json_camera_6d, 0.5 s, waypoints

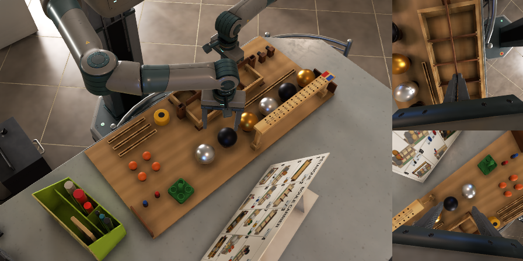R 80 -17 1313, 0 52 85, -100 -7 4, 90. L 114 -218 1536, 3 51 86, -65 -65 41, 4. Base. Camera 2181, 0 -53 -85
{"right": {"position": [0.080, -0.017, 1.313], "rotation": [-0.082, 0.848, -0.523, -0.997, -0.071, 0.041], "gripper": 0.090}, "left": {"position": [0.114, -0.218, 1.536], "rotation": [-0.763, 0.568, -0.308, -0.645, -0.647, 0.406], "gripper": 0.004}, "base": [0.000, 0.000, 0.000]}

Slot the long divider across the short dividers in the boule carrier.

{"right": {"position": [0.080, -0.018, 1.313], "rotation": [-0.082, 0.848, -0.523, -0.997, -0.071, 0.041], "gripper": 0.090}, "left": {"position": [0.113, -0.214, 1.542], "rotation": [-0.763, 0.568, -0.308, -0.645, -0.647, 0.406], "gripper": 0.000}, "base": [0.000, 0.000, 0.000]}
